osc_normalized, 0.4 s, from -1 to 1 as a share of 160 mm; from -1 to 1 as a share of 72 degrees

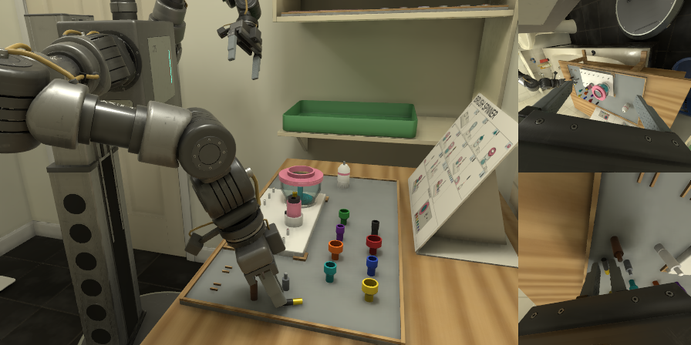R 425 -537 34, 37 6 -93, -17 99 0, 17. L 340 136 331, -6 -59 -80, 51 67 -53, 110. Base. Camera 420 -1072 440, -3 94 -35, 100 3 -2

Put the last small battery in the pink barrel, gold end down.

[-0.001, -0.001, -0.061, 0.000, 0.000, 0.000, 0.69, 0.000, 0.000, 0.000, 0.000, 0.000, 0.000, -1.00, 0.000, 0.000, 0.000]
